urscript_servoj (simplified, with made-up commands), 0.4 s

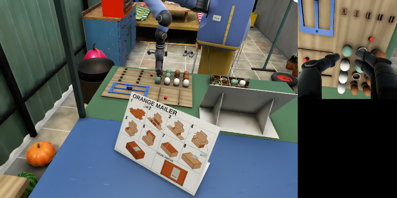R joints 113 42 -124 102 -69 13 -51, 776 -301 925, 0 1 -100, -94 -33 0, 43, tips 0 -33 176, 15 32 178, -15 32 178. Torso joints 666. Base. Camera 1977 146 1604, -75 -32 -59, -42 91 3
servoj([1.9802, 0.7265, -2.1684, 1.7870, -1.1958, 0.2282, -0.8988])
rq_move(183)
set_thumb([0.000, -0.033, 0.176])
set_index([0.015, 0.032, 0.178])
set_middle([-0.015, 0.032, 0.178])
set_torso([0.666])
set_base([0.000, 0.000, 0.0000])

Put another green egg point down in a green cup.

servoj([1.9767, 0.7255, -2.1689, 1.7890, -1.1936, 0.2202, -0.8956])
rq_move(182)
set_thumb([0.000, -0.034, 0.176])
set_index([0.015, 0.033, 0.178])
